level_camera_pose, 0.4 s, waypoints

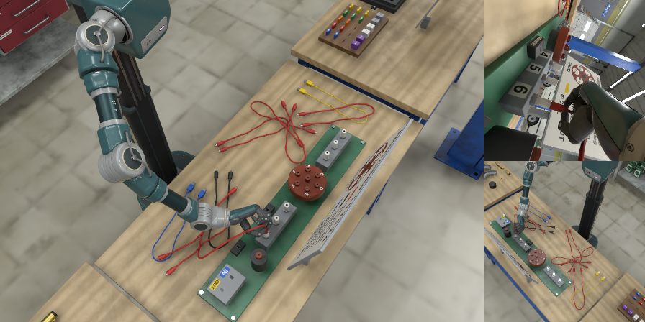R 27 1259 520, 76 30 -57, 63 -14 76, 0, tips 17 38 104, 19 54 109, 7 45 63, -10 43 56, -22 42 51. Base. Camera 2181, -4 85 53, 100 5 0
R507815380576530443563486576000t500500500i500500500m500500500r500500500l500500500 B500500500

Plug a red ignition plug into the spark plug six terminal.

R506815380576530443563486576011t501490503i498514499m500499507r500498509l501497507
